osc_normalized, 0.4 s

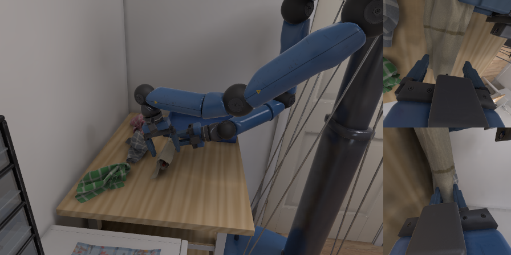R 517 -106 63, 95 -9 -31, 30 -3 95, 29. L 542 16 83, -33 4 -94, -94 8 34, 86. Base. Camera 480 828 583, -3 -90 -44, -100 0 6

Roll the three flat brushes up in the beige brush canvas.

[0.000, 0.000, 0.000, 0.000, 0.000, 0.000, 0.44, -0.050, 0.008, -0.130, -0.009, 0.021, 0.000, -0.83, 0.000, 0.000, 0.000]
